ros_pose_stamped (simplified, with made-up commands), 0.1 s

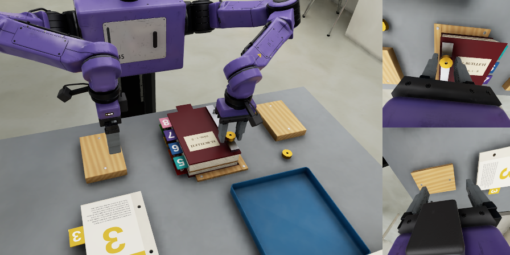R 470 -143 136, 0 0 -100, 100 -1 0, 94. L 510 178 84, -1 0 -100, -10 -100 0, 40. Base. Camera 1090 -183 726, -68 28 -68, 33 94 6
right_pose: {position: {x: 0.4702, y: -0.1429, z: 0.1361}, orientation: {x: -0.710, y: -0.704, z: -0.001, w: 0.000}}
right_gripper: {position: 0.0940}
left_pose: {position: {x: 0.5104, y: 0.1778, z: 0.0839}, orientation: {x: 0.999, y: -0.049, z: -0.004, w: 0.001}}
left_gripper: {position: 0.0400}
base: {forward: 0.0000, left: 0.0000, turn_left: 0.000}

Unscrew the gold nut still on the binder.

right_pose: {position: {x: 0.4701, y: -0.1430, z: 0.1360}, orientation: {x: -0.710, y: -0.704, z: -0.001, w: 0.000}}
left_pose: {position: {x: 0.5105, y: 0.1777, z: 0.0839}, orientation: {x: 0.925, y: -0.380, z: -0.002, w: 0.003}}
